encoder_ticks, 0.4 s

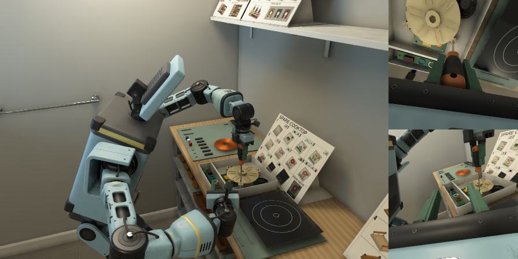R joints 101 74 -87 110 -2 53 -102, 442 -196 205, 1 100 -1, 100 -1 1, 50. L joints 140 11 -107 76 115 -85 84, 548 37 194, 0 0 -100, 40 -92 0, 32. Torso joints 410. Base. Camera 395 -1115 855, -5 91 -42, 100 3 -4
3199,2887,1059,3304,2028,2647,892,50,3639,2177,833,2911,3359,1081,2999,32,410,0,0,2048

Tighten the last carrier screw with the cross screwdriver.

3198,2887,1059,3304,2028,2647,892,50,3689,2160,754,2914,3431,1129,3579,0,410,0,0,2048
